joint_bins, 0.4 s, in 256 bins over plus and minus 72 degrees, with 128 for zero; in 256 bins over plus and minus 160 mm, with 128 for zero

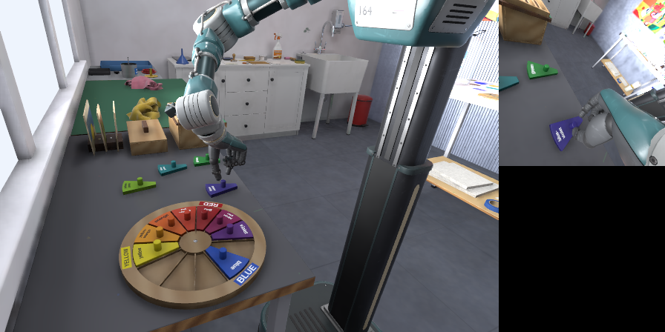R joints 54 41 -96 99 77 -98 -146, 329 -179 52, 0 0 -100, -87 -50 0, 12, tips 15 28 124, 15 66 125, 6 44 74, -10 40 66, -21 39 60. Torso joints 842. Base. Camera 573 451 425, -40 -79 -46, -90 42 6

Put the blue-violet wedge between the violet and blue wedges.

127 127 128 126 126 130 128 30 128 128 128 128 128 128 128 128 128 128 128 128 128 128 128 128 128 128 128
